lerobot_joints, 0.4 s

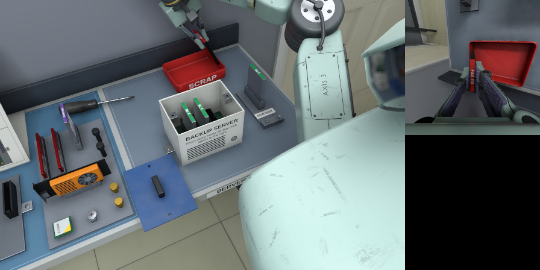R joints 34 116 -91 74 95 -111 33, 809 -49 118, 2 -42 -91, -4 91 -42, 9. Torso joints 561. Camera 104 249 611, 60 -24 -77, -42 -91 -4
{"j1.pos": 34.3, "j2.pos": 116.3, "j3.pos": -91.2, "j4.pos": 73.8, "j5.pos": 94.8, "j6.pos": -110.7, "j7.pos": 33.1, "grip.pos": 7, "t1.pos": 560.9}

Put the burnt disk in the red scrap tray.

{"j1.pos": 34.9, "j2.pos": 114.8, "j3.pos": -92.6, "j4.pos": 76.6, "j5.pos": 94.5, "j6.pos": -108.5, "j7.pos": 35.4, "grip.pos": 0, "t1.pos": 561.2}
